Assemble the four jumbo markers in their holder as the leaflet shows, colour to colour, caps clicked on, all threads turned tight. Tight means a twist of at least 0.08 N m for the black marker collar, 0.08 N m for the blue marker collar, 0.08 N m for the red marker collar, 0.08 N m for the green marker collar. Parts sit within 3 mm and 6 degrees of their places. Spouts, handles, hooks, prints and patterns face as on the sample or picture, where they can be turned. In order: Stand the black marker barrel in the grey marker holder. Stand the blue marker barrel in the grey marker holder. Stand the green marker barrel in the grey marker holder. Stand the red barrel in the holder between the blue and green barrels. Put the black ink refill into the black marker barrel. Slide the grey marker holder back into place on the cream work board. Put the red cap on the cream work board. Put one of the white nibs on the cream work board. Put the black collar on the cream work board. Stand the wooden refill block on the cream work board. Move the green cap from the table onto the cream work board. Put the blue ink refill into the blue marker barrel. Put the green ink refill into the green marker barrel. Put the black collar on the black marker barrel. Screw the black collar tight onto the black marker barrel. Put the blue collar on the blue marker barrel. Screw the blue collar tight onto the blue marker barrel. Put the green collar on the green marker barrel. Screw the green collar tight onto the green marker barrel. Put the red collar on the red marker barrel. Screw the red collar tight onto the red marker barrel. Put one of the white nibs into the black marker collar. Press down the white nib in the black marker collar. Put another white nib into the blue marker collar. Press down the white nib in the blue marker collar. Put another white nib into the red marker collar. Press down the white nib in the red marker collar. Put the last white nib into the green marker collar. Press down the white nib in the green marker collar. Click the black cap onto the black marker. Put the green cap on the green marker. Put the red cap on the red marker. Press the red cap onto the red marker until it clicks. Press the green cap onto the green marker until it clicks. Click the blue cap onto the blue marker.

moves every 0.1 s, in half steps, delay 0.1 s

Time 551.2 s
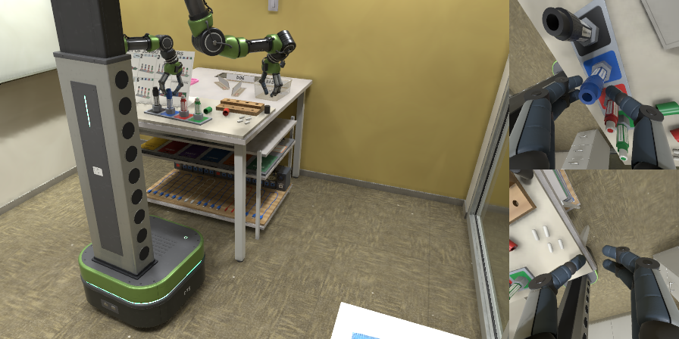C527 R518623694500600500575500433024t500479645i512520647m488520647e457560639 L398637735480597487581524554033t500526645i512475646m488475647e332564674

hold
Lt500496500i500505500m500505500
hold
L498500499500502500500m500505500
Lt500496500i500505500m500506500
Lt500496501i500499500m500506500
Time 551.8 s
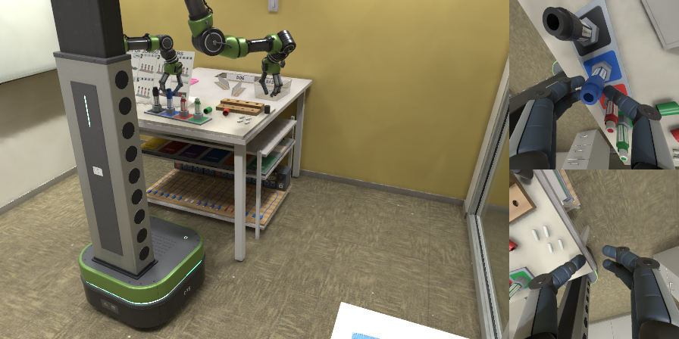C527 R518623694500600500575500433024t500479645i512520647m488520647e457560639 L397637735480597487581524554026t500522645i512479647m488479647e332564674

L498498501500506500500t500499500i500501500m500502500
L498500499500526500500t500496498i500504498m500504498
L499500496500552500500t500492496i500509497m500507497
L498500494500584500500t500493497i500507498m500506497
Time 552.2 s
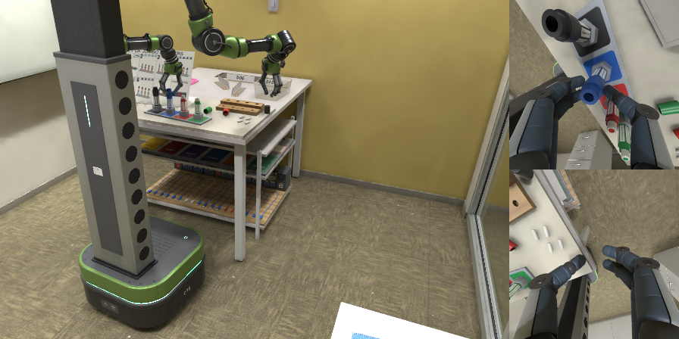C527 R518623693500600500575500433024t500479645i512520647m488520647e457560639 L397637735479597488583524550025t500521646i512479647m488480647e332564674

L498500492500610500500m500506498
L498498492500628500500
L498498492500636500500
L498500494499640498500
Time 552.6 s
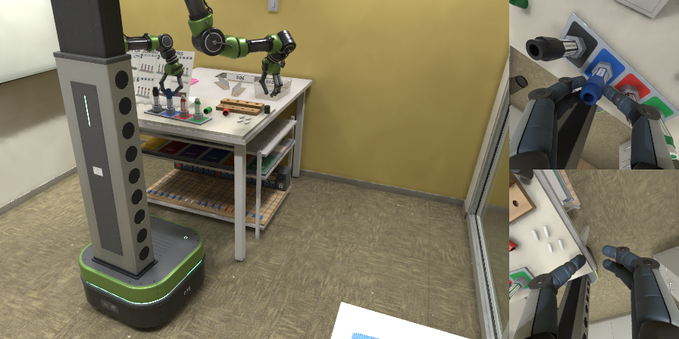C527 R519623694500600500575500433024t500479645i512520647m488520647e457560639 L397637734475597500597525499023t500521645i512480646m488481646e332564675

L496500495499640498500
L496500495498640499500t500492498i500507498m500507498
L495500495500640500500t500491498i500508498
L495500495500640500500t500490497m500508498
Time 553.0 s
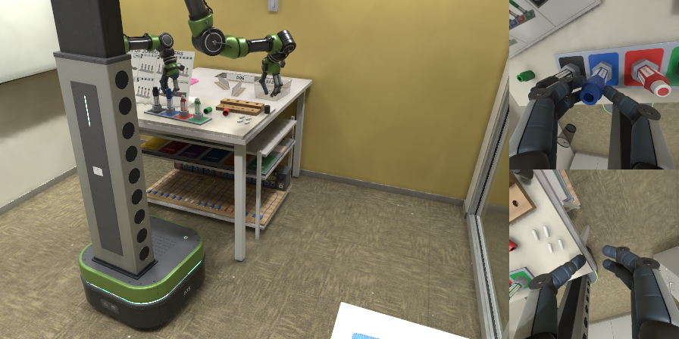C527 R519623693500600500575500433024t500479645i512520647m488520647e457560639 L397637734483597518568525431023t500521645i512480646m488481646e334564676

L493500496500640500500
L491500498498638501500
L492500500498638501500i500509497
L492500502498638501500
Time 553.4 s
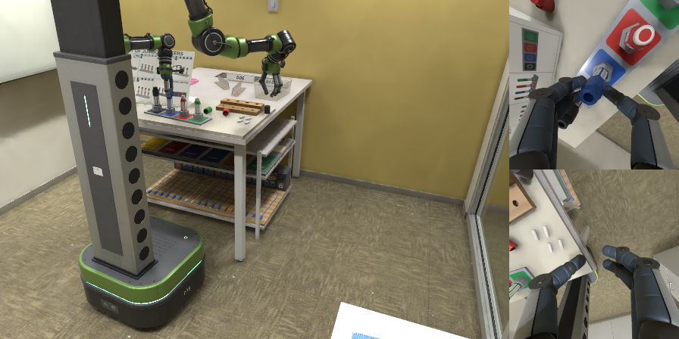C527 R518623693500600500575500433024t500479645i512520647m488520647e457560639 L396637734501597525498525403022t500520645i512480647m488482647e335564677

L492500502501638502500
L494500502501640502500
L495500504501640502500
L495500504500640500500
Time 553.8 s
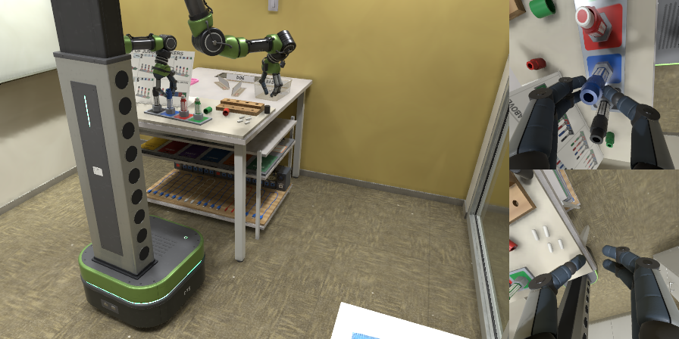C527 R518623693500600500575500433024t500479645i512520647m488520647e457560639 L396637734518597517430525433022t500520645i512481646m488482647e336564678

L497500505500640500500
L497500505500640500500
L499500504501640502500
L499500504501638502500
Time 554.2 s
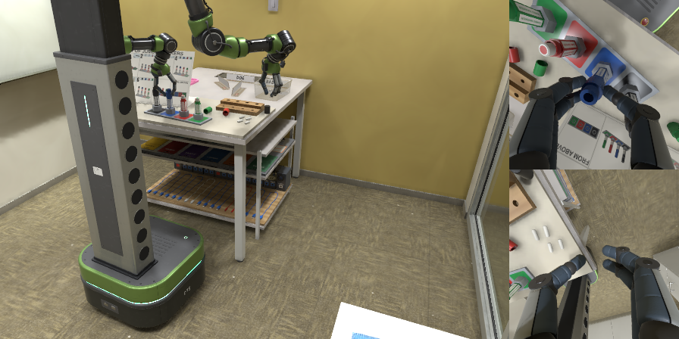C527 R518623694500600500575500433024t500479645i512520647m488520647e457560639 L396637735525597499403525503022t500520645i512481646m488482647e336564678

L501500504501638502500
L501500504500638500500
L503500503502640499500
L502500501502640499500
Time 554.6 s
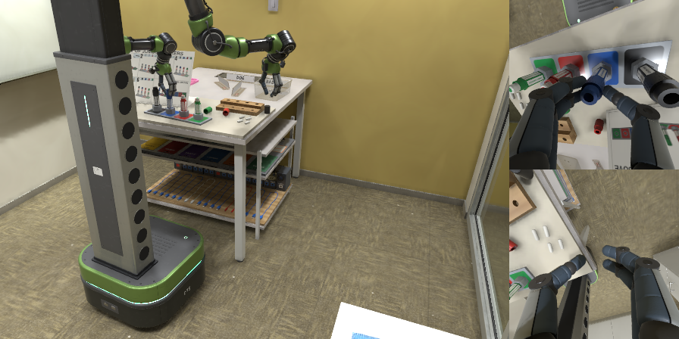C527 R518623694500600500575500433024t500479645i512520647m488520647e457560639 L396637735517597482433525570022t500520645i512481646m488482647e335564677

L504500501502640499500
L504500499500638500500
L504500499499636498500
L502500499501618498500
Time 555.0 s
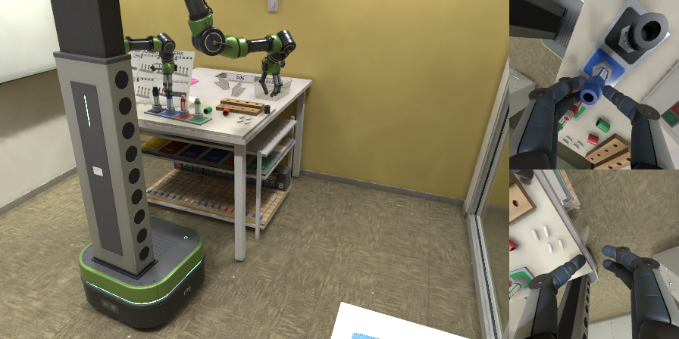C527 R518623693500600500575500433024t500479645i512520647m488520647e457560639 L397638735498597475503525597022t500520645i512481646m488482647e333564675

L502500499501594498500
L500500500502560499500
hold
hold
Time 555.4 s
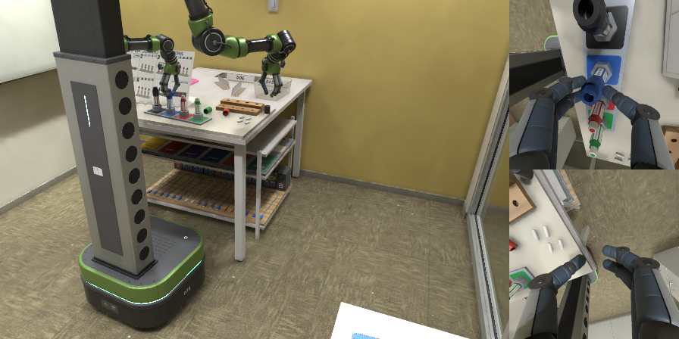C527 R518623693500600500575500433024t500479645i512520647m488520647e457560639 L397638735486597480556525579022t500520645i512481646m488482647e332564675

hold
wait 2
Lt500496499i500504499m500504499
L498500499499498498500t500500499i500501500m500501500
L498500499500496500500t500502500i500499500m500498500
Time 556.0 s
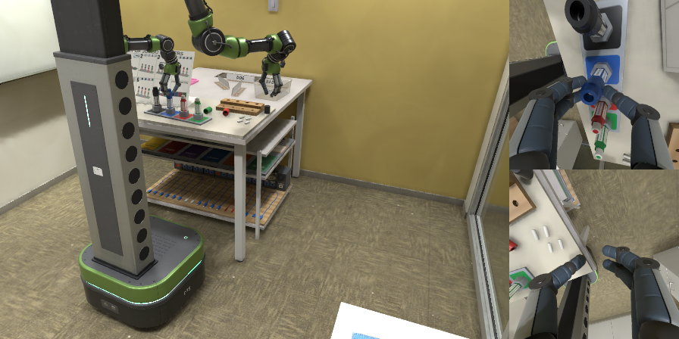C527 R518623693500600500575500433024t500479645i512520647m488520647e457560639 L397638735485597481560524576022t500520645i512480646m488482647e332564675

L498500499500490500500t500503500i500497500m500497500
L496500501500472500500t500504500i500496500m500496500
L496498501500448500500t500503500
L494498500500414500500t500501500m500496500
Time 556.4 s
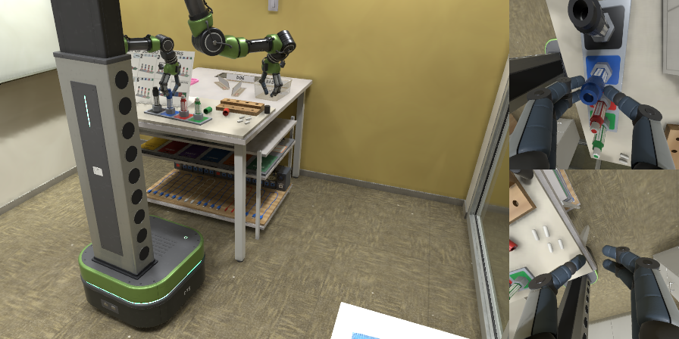C527 R518623694500600500575500433024t500479645i512520647m488520647e457560639 L397638735486597480555525580028t500523645i512478647m488479647e332564675

L491498498500388500500t500501501
L492498500500372500500i500499500
L492498500502364499500
L494498500502362501500
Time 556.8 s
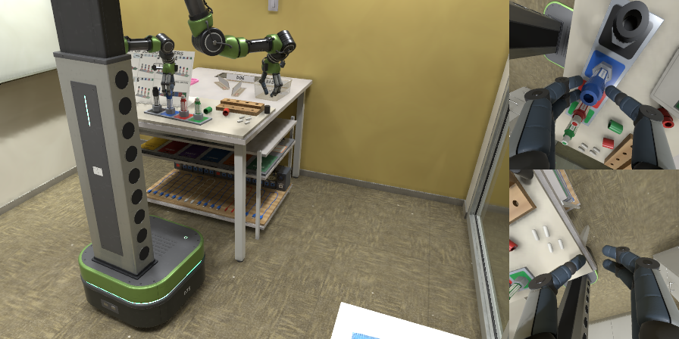C527 R518623694500600500575500433024t500479645i512520647m488520647e457560639 L396638735499597475505525597033t500525645i512476647m488475647e333564675

L493500498502360501500t500501500
L493500498501360502500
L495500495500362500500
L495498495500362500500
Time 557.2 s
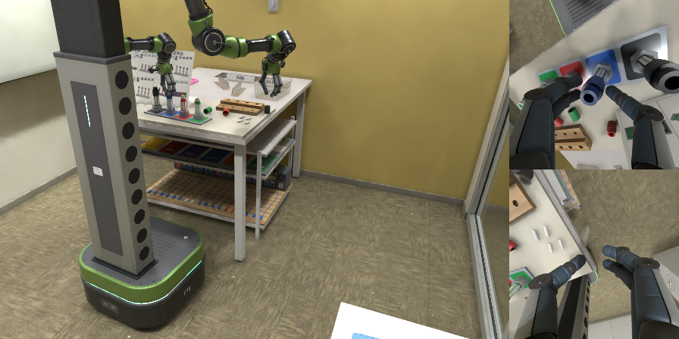C527 R518623694500600499575500433024t500479645i512520647m488520647e457560639 L396638735516597482435525572034t500526645i512475647m488475647e334564676

L496498493500362500500
L496498493501362502500
L498500492501362502500
L498500494498362501500
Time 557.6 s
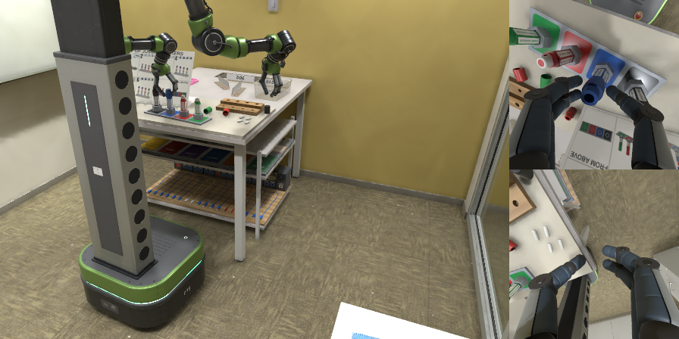C527 R518623694500600500575500433024t500479645i512520647m488520647e457560639 L396637734525597499403525505035t500526645i512475647m488475647e335564677

L498500494498360501500
L501498496500360500500
L501498496500360500500
L503498495500362500500
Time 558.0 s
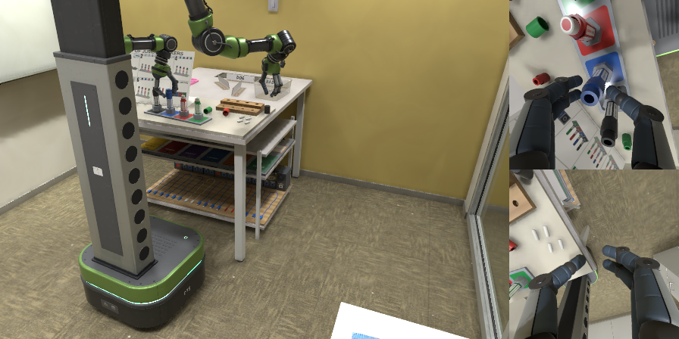C527 R518623694500600500575500433024t500479645i512520647m488520647e457560639 L396638734518597517428525435035t500526645i512475647m488475647e336564678

L503500495498362501500
L503500497498362501500
L504500499498360499500
L502498499499360498500
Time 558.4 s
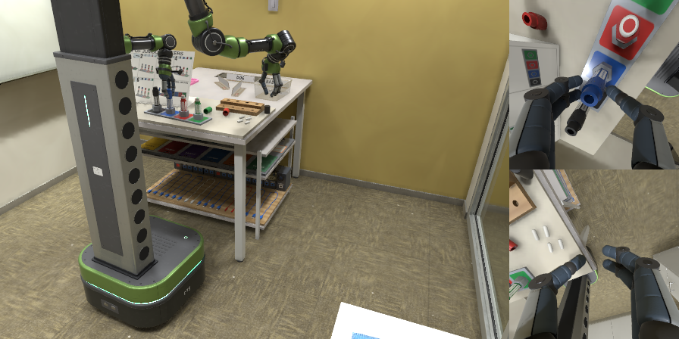C527 R518623693500600500575500433024t500479645i512520647m488520647e457560639 L397638734501597525495525403035t500526645i512475647m488475647e336564678

L502498501499360498500
L502498501500362500500
L502500501500362500500
L501500502499362498500
